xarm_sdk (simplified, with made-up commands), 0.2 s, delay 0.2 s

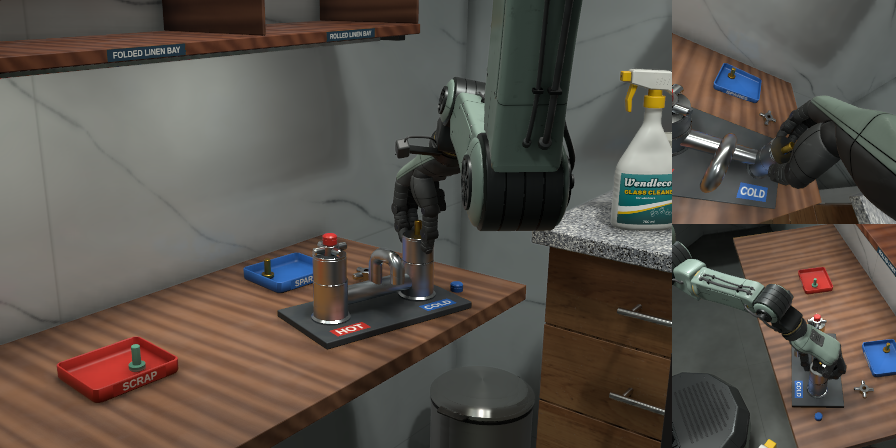R 393 -447 114, 0 0 -100, 75 -67 0, 43, tips 20 23 149, 31 86 150, 8 86 150, -13 49 71. Camera -122 720 517, 48 -83 -29, -87 -49 -1
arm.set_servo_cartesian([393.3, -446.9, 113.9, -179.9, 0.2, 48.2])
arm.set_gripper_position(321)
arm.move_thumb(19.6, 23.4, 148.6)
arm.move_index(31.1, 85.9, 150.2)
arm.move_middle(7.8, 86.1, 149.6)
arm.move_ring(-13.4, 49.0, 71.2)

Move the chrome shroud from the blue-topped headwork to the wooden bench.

arm.set_servo_cartesian([393.4, -447.1, 160.2, -179.9, 0.2, 48.2])
arm.set_gripper_position(214)
arm.move_thumb(20.6, 37.4, 146.5)
arm.move_index(30.0, 77.8, 148.4)
arm.move_middle(7.8, 79.9, 148.0)
arm.move_ring(-13.4, 50.5, 67.5)
